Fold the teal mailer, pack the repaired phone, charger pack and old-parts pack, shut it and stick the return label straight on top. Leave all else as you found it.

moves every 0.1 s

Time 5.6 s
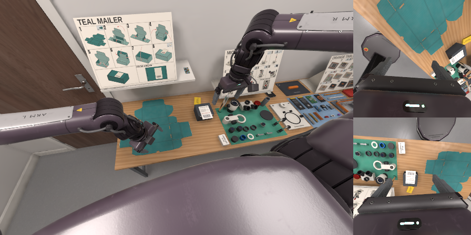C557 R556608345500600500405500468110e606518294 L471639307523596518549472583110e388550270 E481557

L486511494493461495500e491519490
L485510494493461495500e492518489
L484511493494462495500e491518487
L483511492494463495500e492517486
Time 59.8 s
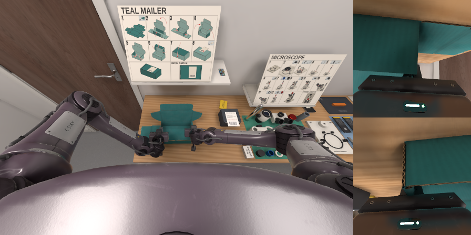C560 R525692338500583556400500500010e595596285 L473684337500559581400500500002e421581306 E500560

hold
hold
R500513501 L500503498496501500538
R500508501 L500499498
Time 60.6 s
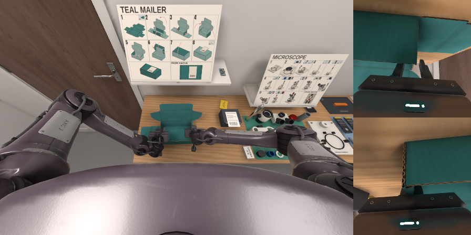C560 R524692336500583555400500499010e596596282 L472682334500562578400500500039e415578304 E500560

L487481489485499499500e448490476
L481489492480500498500e443497463
L476492493478500498500e450502459
L470498495475501498500e466500468
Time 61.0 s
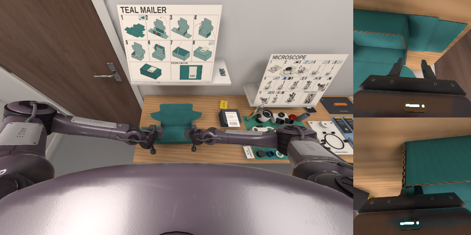C560 R525692336499583555400500499009e596596282 L467674330501579561400502500050e393576290 E500560

L464505497471501498500e480496481
L460511497468501498500
L458520496467501498500
L462527497472500498500
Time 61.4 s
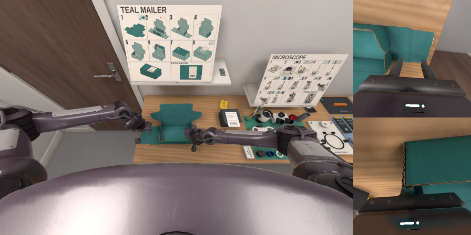C560 R525692336499583555400500498009e596596282 L448679328505599515400505500050e387573285 E500560

L475530498484500498500
L488530498
L497525499
L501518500
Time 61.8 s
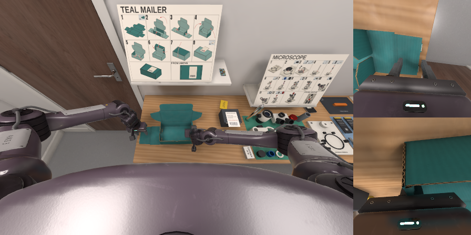C560 R525692336499583555400500498009e596596282 L441691328507600500400507499050e391578287 E500560

L502512500
L501507500
L500503499
L500503499
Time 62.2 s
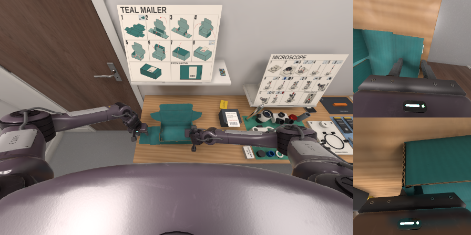C560 R524692336499583555400500498009e596596282 L441694328507600501400507499050e392580287 E500560

hold
hold
L504502497500499500500
L507501495
R501506501 L508500495
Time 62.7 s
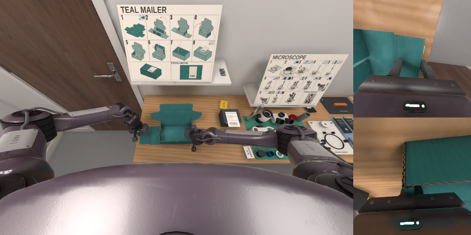C560 R525692336499583555400500498009e596596282 L442694328506600501400506498051e393580288 E500560

L507500497e502498503
L507499497
L507498497
L507495498
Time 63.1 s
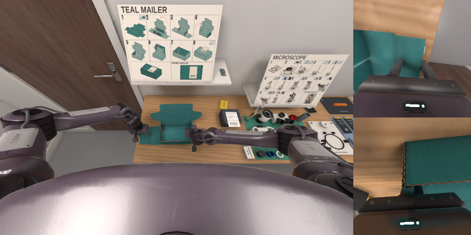C560 R525692336499583555400500498009e597595282 L443694327505600501400505498052e394579288 E500560

L508491499
L510487499
L512484499
L516481499
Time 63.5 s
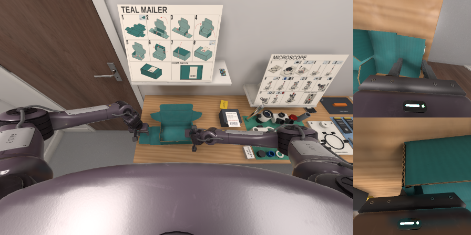C560 R525692336499583555400500498009e597595282 L444689327505600501400505498052e393577288 E500560

L518480499
L522480499
L526482500500500497500
L528486500
